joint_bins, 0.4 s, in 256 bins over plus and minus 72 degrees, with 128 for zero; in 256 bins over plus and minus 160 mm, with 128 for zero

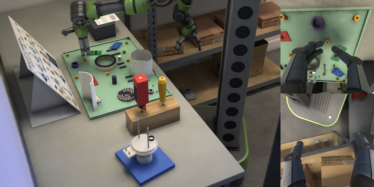R joints 20 -11 38 -22 -58 -30, 115 -246 656, 6 15 -99, 91 40 12, 126, tips 0 -75 146, 12 74 147, -12 74 147. L joints 4 16 65 37 -72 100, 575 194 916, -3 4 -100, 38 -93 -5, 21, tips 0 20 145, 12 -18 146, -12 -18 146. Torso joints 839. Base. Camera 106 1667 1902, 12 -77 -63, -99 -12 -4

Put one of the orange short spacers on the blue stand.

128 128 128 128 128 128 255 128 128 128 128 128 128 128 128 128 128 128 128 127 128 129 44 128 128 128 128 128 128 128 128 128 128 128 128 128
